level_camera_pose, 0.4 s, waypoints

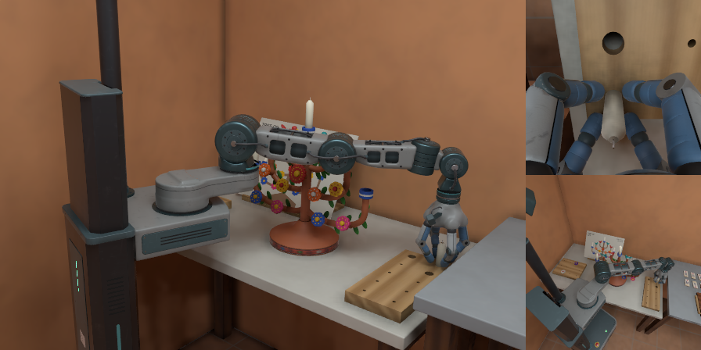R 488 656 1388, 0 100 0, -8 0 100, 34, tips 0 -26 157, 26 0 158, 0 27 158, -27 0 157. Base. Camera 712, 1 30 95, 100 -2 0
R622664597500600500492500600034t500500500i500500500m500500500r500500500 B500500500

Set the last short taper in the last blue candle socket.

R622664597500600500492500600018t500508500i492500500m500490500r508500500 B500500501
